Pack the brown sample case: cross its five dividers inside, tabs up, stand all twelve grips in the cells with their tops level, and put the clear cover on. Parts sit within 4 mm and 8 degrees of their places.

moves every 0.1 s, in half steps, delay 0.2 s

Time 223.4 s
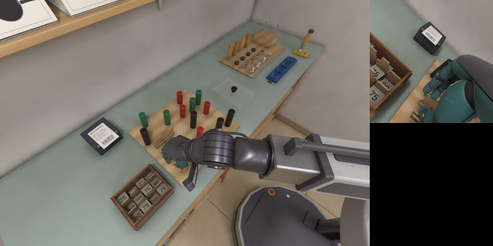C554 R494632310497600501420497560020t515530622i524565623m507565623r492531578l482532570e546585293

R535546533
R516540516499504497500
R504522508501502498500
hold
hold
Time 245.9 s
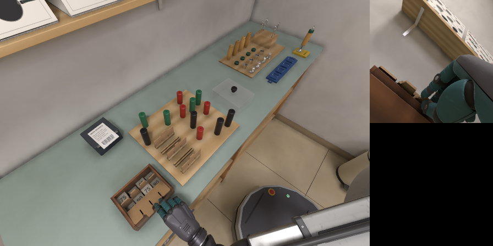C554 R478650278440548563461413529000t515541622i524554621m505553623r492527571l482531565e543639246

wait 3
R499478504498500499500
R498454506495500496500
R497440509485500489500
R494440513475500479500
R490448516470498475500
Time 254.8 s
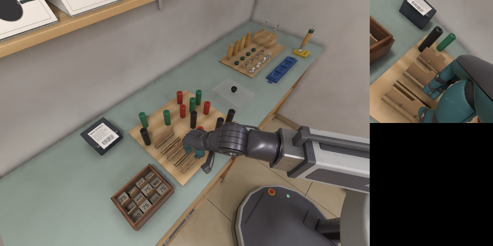C554 R505642320500600500424500565020t515530622i524565623m507565623r492531578l481532571e553591298

R499528502t500506500m500494500
R499526502t500505500m500494500
R501522503t500505500i500497500m500494500
R499518502t500505500i500496499m500494500
R499510502t500505500i500496499m500495500
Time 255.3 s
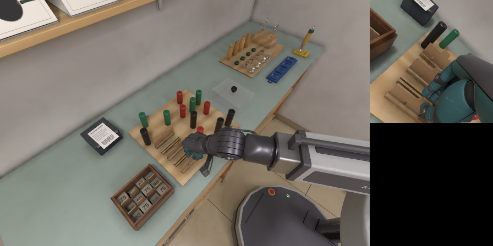C554 R505648320500600500425500566006t515537622i524558622m507557623r492531578l481532571e552595298

Rt500500499i500496499m500498500
Rt501507497m499495498l501500500
Rt503520491i498493498m499489494r500499497l501500497
Rt505531484i497488496m498484491r500499496l502499496
Rt505532482i497487495m498483490r500499496
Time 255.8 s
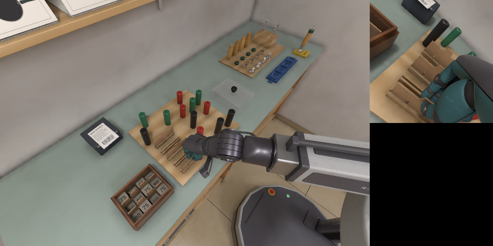C554 R505650320500600500425500566000t515539622i524554621m507553624r492531578l482532570e552597298

Rt505532482i497486495m497482490r500499496l502500496
Rr500499496l502500496
Rr500496494
hold
hold
Rm498483490
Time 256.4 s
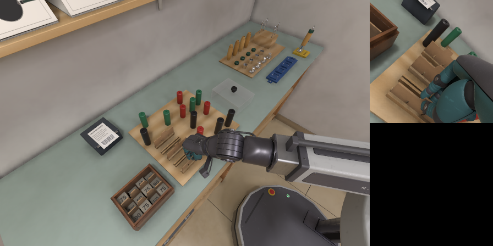C554 R505650320500600500425500566000t515540622i525552620m506552623r492529572l484531563e552597298

Rl500500501
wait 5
R501478503500498500500
R501456503500494500500
R499438502500484500500
R494434498498472499500
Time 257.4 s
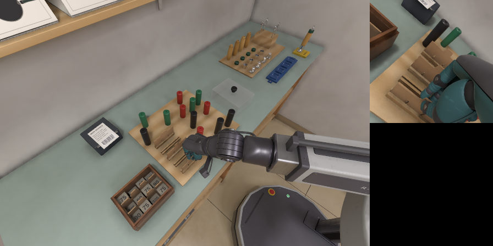C554 R505648320500600501424500565000t515540622i525552620m507552623r492526570l483531562e552596298

R489432494498464499500
R482434490500462500500
R474438483500462500500
R467444478500462500500
R459452471498462499500
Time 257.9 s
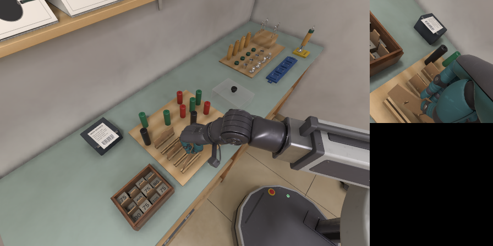C554 R502630318500600501409500542000t515540622i525552620m507552623r492526570l483531562e552580302

R454462468498462499500
R449470464497462501500
R448480461497462501500
R446486459499462502500
R445490458500462500500
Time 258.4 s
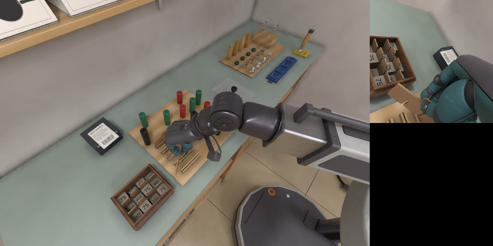C554 R490619309501600501400500509000t515540622i525552620m507552623r492526570l483531562e541572303

R445496458498462499500
R445500458498462499500
R445502458497462501500
R443504457497462501500
R444508460497462501500
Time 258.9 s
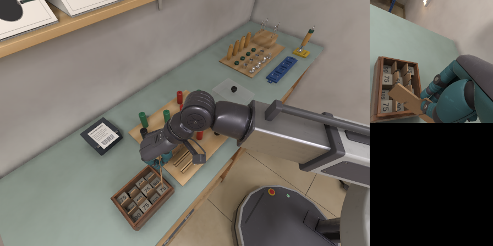C554 R477617298501600501403501478000t515540622i525552620m507552623r492526570l483531562e527571302

R445512458500462500500
R448518459500464500500
R448524461498462499500
R454534468498462499500
R461542472497464501500
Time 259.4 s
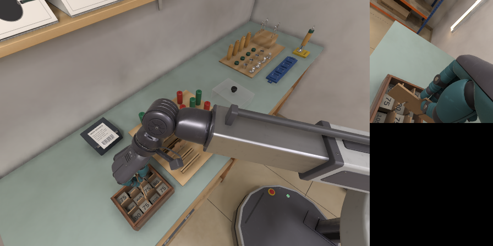C554 R463620287500600501416501446000t515540622i525552620m507552623r492526570l483531562e508572300

R478542484497474501500
R491532495500482500500
R499518502
R499506502
R499500502499500502500
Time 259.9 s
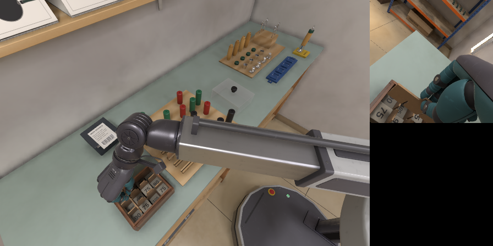C554 R454630281500600501434501425000t515540622i525552620m507552623r492526570l483531562e495580299

hold
hold
R497502501503502499500
R496506499508504496500
R495512496508506496500
